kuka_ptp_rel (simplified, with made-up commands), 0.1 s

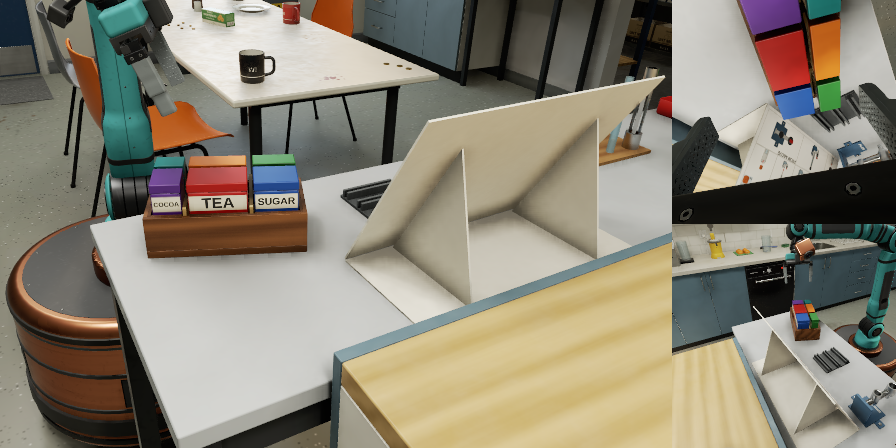R joints 53 1 86 22 90 -80, 496 -446 1090, 33 19 -93, -46 89 2, 110. Base. Camera 951 -1110 1334, -27 83 -49, 94 33 3

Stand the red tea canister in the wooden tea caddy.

END
